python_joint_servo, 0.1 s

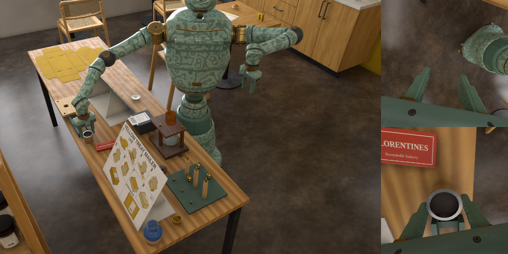R joints 70 62 -97 44 -95 71 -81, 441 -618 59, 0 1 -100, 64 -77 0, 57. L joints 124 55 -110 121 137 -103 38, 399 244 340, 0 1 -100, -82 -57 0, 49. Torso joints 361. Base. Camera 1823 -153 1292, -76 6 -65, 4 100 4
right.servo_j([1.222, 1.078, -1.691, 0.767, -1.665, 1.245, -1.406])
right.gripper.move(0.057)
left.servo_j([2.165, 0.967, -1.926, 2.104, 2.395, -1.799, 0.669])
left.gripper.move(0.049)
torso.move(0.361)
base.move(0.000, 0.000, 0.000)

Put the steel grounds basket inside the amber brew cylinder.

right.servo_j([1.368, 1.172, -1.791, 0.963, -1.719, 1.282, -1.302])
right.gripper.move(0.051)
left.servo_j([2.168, 0.969, -1.926, 2.106, 2.398, -1.801, 0.669])
torso.move(0.360)
